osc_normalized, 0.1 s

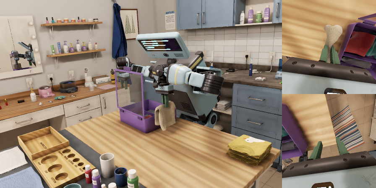R 307 -375 189, -1 0 -100, 0 -100 0, 45. L 381 191 182, 6 10 -99, 0 -99 -10, 10. Base. Camera 1238 1123 619, -57 -78 -27, -79 60 -7

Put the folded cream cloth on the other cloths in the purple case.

[0.000, 0.000, 0.000, 0.000, 0.000, 0.000, 0.18, -0.008, -0.060, -0.005, 0.000, 0.000, 0.000, 0.90, 0.000, 0.000, 0.000]
